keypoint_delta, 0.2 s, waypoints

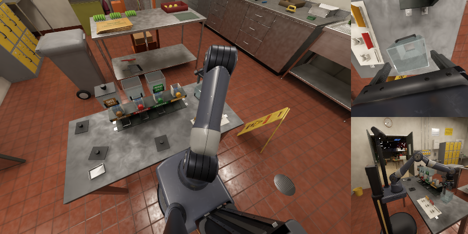R 211 598 675, 0 100 0, -59 0 81, 110. Base. Head -24 56. Camera 751, 0 83 56, 100 0 0

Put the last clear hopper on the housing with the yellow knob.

R500523500 B500500500 E500500
